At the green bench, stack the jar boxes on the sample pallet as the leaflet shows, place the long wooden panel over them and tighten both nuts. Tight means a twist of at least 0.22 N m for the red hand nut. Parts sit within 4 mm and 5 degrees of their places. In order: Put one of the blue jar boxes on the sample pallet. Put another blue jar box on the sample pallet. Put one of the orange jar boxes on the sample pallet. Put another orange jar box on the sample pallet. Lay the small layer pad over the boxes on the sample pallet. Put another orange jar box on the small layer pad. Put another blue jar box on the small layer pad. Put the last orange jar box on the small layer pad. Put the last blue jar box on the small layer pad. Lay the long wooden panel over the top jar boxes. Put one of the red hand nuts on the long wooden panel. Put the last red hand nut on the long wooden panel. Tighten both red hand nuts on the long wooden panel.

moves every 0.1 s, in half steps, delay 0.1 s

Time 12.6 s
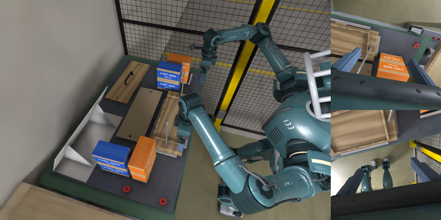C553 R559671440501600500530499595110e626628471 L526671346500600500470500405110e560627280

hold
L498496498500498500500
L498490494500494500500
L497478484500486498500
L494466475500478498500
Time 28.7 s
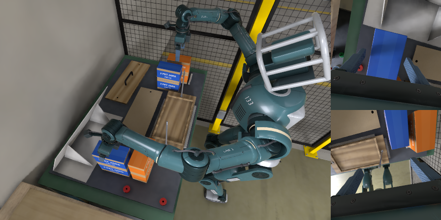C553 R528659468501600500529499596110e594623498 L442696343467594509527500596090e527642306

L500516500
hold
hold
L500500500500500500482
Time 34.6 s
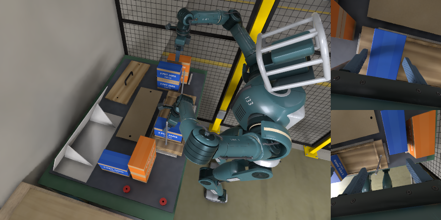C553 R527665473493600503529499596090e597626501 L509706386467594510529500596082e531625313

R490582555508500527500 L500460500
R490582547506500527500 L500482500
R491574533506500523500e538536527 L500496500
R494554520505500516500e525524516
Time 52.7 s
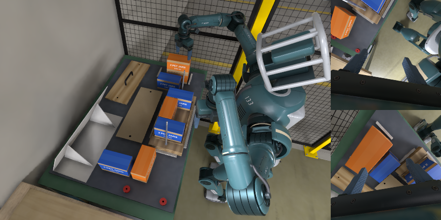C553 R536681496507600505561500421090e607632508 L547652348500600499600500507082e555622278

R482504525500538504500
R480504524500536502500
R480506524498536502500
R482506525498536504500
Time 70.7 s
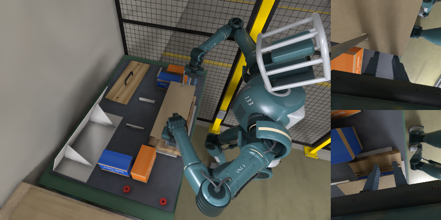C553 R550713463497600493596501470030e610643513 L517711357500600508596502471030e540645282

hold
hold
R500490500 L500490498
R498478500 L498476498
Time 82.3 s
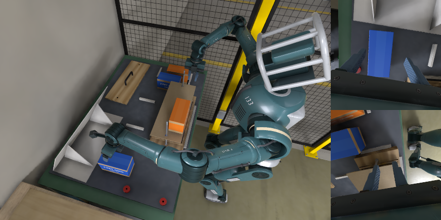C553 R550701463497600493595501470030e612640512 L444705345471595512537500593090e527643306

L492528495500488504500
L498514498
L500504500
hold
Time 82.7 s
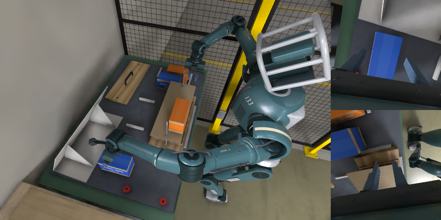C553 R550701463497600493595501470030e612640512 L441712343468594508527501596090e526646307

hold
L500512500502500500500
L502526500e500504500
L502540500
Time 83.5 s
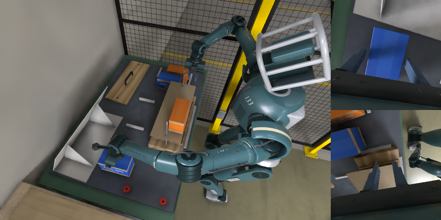C553 R550701463497600493595501470030e612640512 L442723343468594509527500596090e525650308

hold
hold
L500500500500500502482
hold
L500500500500500500500
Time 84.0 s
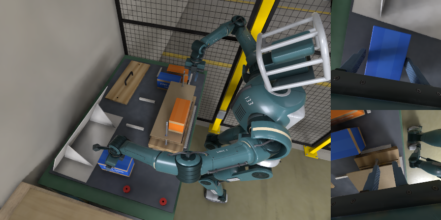C553 R550701463497600493595501470030e612640512 L442724344467594509527500596089e525651308

hold
hold
hold
L500488500
L502472500
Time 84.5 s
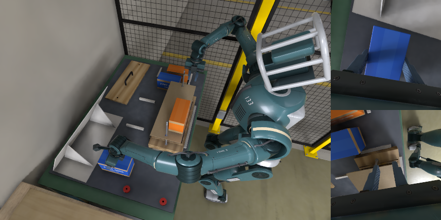C553 R550701463497600493595501470030e612640512 L442724344467594509527500596074e525651308

L506452506502510500500
L515438513502520500500
L526432524502528498500
L537432535502534498500
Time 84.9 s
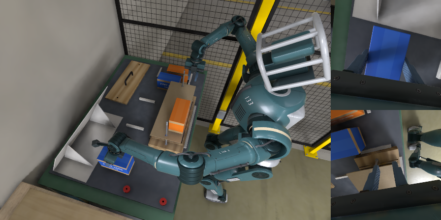C553 R550701463497600493595501470030e612640512 L443715345468594512534499594074e526647305

L545434544502536498500
L547436544502536498500
L548438548502536498500
L548440548502536496500
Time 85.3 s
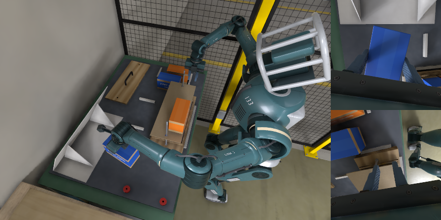C553 R550701463497600493595501470030e612640512 L454699355474594523560497580074e530640300

L548442550502536496500e508474503
L550444552504536498500
L550446554502536498500
L548446554502536496500
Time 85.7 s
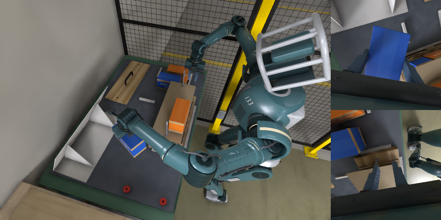C553 R550701463497600493595501470030e612640512 L465686365483594530579495561074e531635301

L548448556502536496500
L548450558502536496500
L547450560500536496500
L545452562500536498500
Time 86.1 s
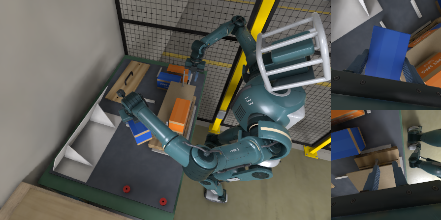C553 R550701463497600493595501470030e612640512 L474676376493594535591492540074e531632305

L545454564500536498500
L545456564500536496500
L549460562500536496500e498480550
L551464562502536496500e500480548
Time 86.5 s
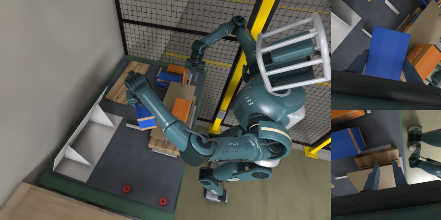C553 R550701463497600493595501470030e612640512 L484666390504594535599490514074e529629314

L558466555500534498500
L567472545500534498500
L566490529500532498500
L557508513500526498500
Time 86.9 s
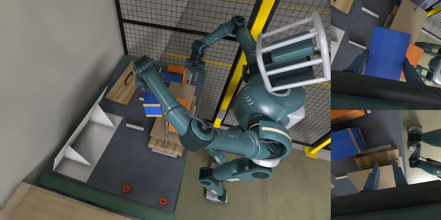C553 R550701463497600493595501470030e612640512 L497659402515593533598488487074e529625323

L538518501500520496500
L516520497500512498500
L504514498500506498500
hold
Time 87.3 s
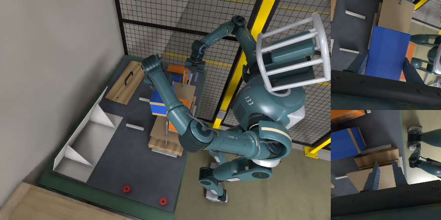C553 R550701463497600493596501470030e612640512 L505662403521593530595487472074e529626322

hold
hold
L498508500498500502500
L498520502
L500538502
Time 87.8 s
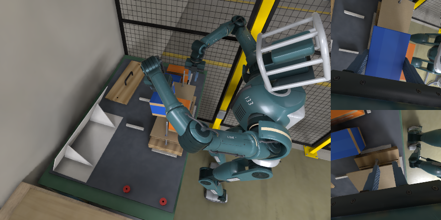C553 R550701463497600493595501470030e612640512 L505664403522593529595487471074e528627323

L500552500
L500560498
L500562498
L502554498
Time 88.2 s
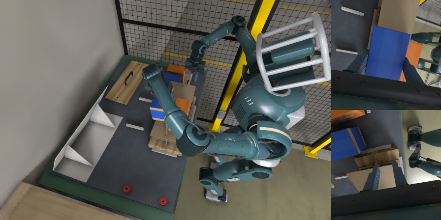C553 R550701463497600493595501470030e612640512 L505675403521593529595487471074e526633320

L502544498e496512494
L502534498
L504526500
L502520500
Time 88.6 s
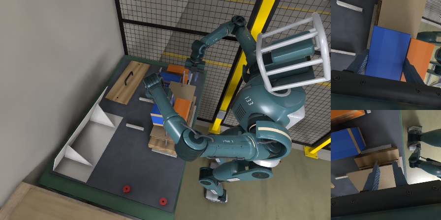C553 R550701463497600493595501470030e612640512 L506684403522593529595487471074e526635319

L500518498
L500514498
L500512500500500502504
hold
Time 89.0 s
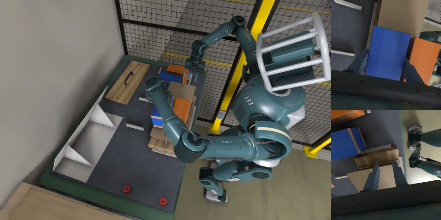C553 R550701463497600493595501470030e612640512 L506688403522593529595487471074e525637319

hold
hold
hold
hold
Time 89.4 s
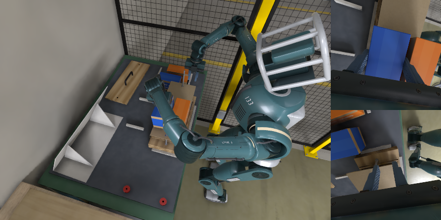C553 R550701463497600493595501470030e612640512 L506689403521593529595488471076e525637318

L500498500
L500488500
L498478502500500498500
L496478500498500494500
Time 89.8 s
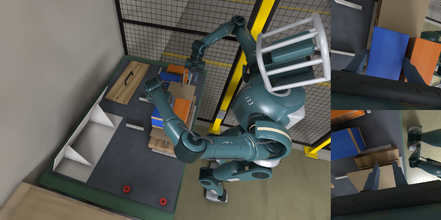C553 R550701463497600493595501470030e612640512 L506688403521594529595488471078e525636319

L494486496497500490500
L493496491495500486500
L495502492495500482500
L501504492495500486500
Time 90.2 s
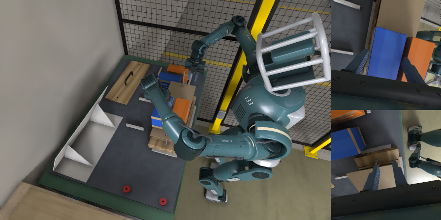C553 R550701463497600493595501470030e612640512 L505684402527592527594480472078e525637321

L507502493497500492500
L510500495
L510500497
L510500497
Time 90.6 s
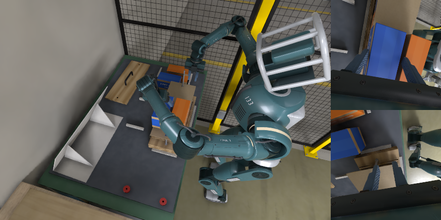C553 R550701463497600493595501470030e612640512 L506685400534591525592473472078e524638322

L508500497
L506500498
hold
L500500500
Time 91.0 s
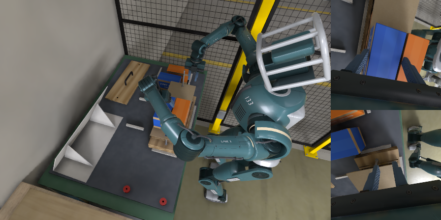C553 R550701463497600493595501470030e612640512 L508685400534591525592473472078e525638321

hold
R500500502500500500540 L498498500
R498498506500504500540 L496488502
R493498511502510500540 L492476501
R486494523502518500540 L494462498
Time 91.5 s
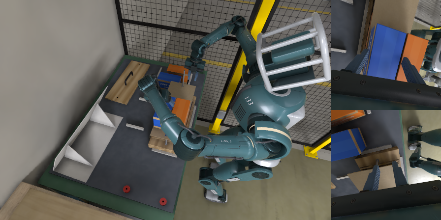C553 R550701464497600493595501468030e612640512 L507683400534591525592473472078e525637321

R481492535500526500540e504494498 L501454488
R479492540500532500540 L523458468498498504500e517470463
R476492544502536498540 L546468448493492507500e525468434
R476490546502536498540 L564480433489486511500e535468417
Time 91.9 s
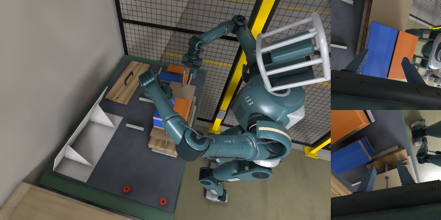C553 R546700472496600494586501449052e613639512 L510674395532592524593475474078e527633318

R474490546502536498533 L572492428487484515500
R474490546502536500500 L576496426483482517500
R474490544502536500500 L572500426483482517500
R476492544502534498500 L558506422483484515500
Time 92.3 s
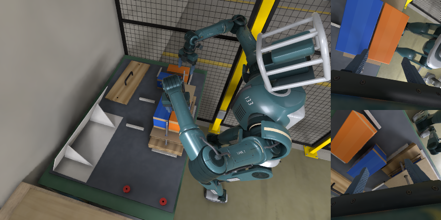C553 R540697482495600497569501428088e612638512 L525672379518597517598484488078e535627300

R474492546502534498500 L540510423485486513500
R474492546502536498500 L525508442489492507500e532500456
R476494546500536498500 L515504463
R476496546500536498500 L505502482498500500500
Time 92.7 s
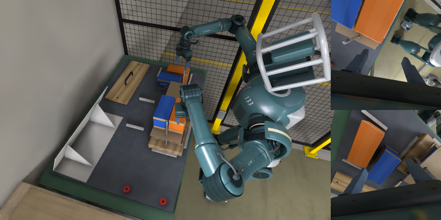C553 R535696492497600499548501412090e610638511 L533674365509599510600492497078e543626288

R474500546502536498500
R476510544502536500500
R481520541500536500500e484500495
R481528537500536498500
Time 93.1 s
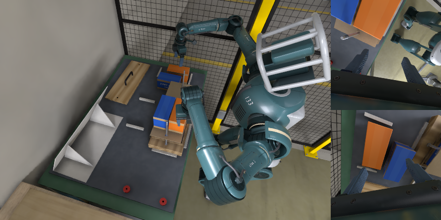C553 R530698503498600500518500402090e606638510 L533674364509599510600492498078e544627286

R481534533500534498500
R483542531500534498500
R486542529500536500500
R488540521500534500500
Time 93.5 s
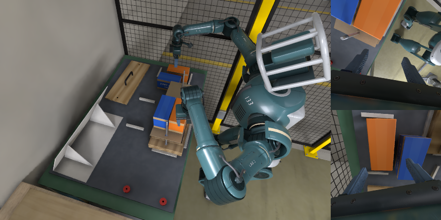C553 R526705509500600500495500400090e602640509 L533674364509599510600492498078e544627286

R493538515500528498500
R495528510500520498500
R498518504500512500500
R500508500502506500500
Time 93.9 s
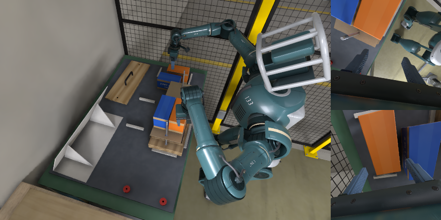C553 R525712512501600500476500403090e599643508 L533674364509599510600492498078e544627286

hold
hold
hold
R498514500498500500500
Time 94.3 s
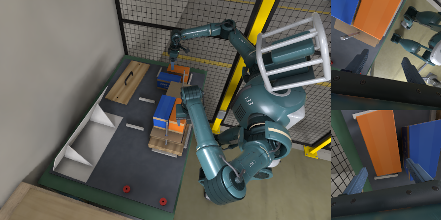C553 R525713512501600501475501403090e599643508 L533674364509599510600492498078e544627286

R498528500
R498544500
R500550500500502502500
R500546500
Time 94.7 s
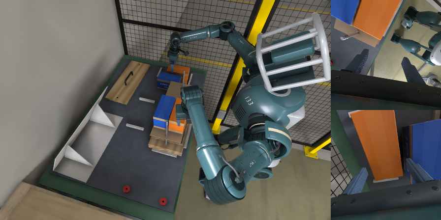C553 R525720512501600500475500403090e598646508 L533674364509599510600492498078e544627286

R500534500500500500500
R500518500
hold
hold
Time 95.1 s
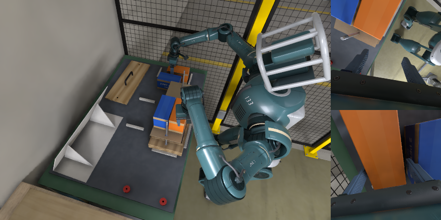C553 R525726512501600500474500403090e597649508 L533674364509599510600492498078e544627286

R500498500500500500483
hold
hold
hold
R498500500500500500497
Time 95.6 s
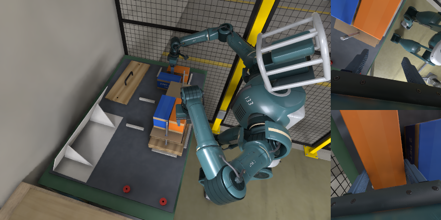C553 R525726512501600500474500403074e597649508 L533674364509599510600492498078e544627286

hold
hold
hold
R500488500
R500472500
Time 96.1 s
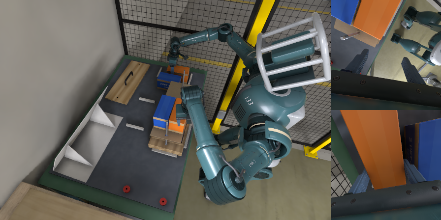C553 R525725512501600500474500403074e597649508 L533674364509599510600492498078e544627286

R502446500
R502424498e512466499
R500406500500498500500e510458495
R500398500500494500500e507458493
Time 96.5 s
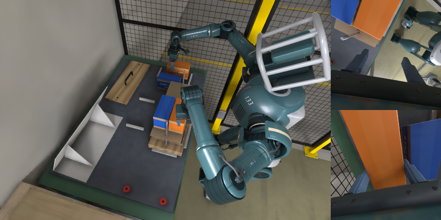C553 R525709512500600500475500403074e599642508 L533674364509599510600492498078e544627286

R500396500500484500500
R500396498500474500500
R498398496500468498500
R497400492500466498500
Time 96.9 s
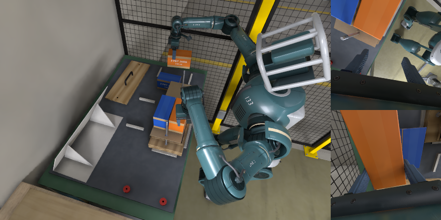C553 R525690512500600500488500401074e600636507 L533674364509599510600492498078e544627286

R494408475500466500500
R493420457500468500500
R489436435500468500500
R486446419500466500500e482468472
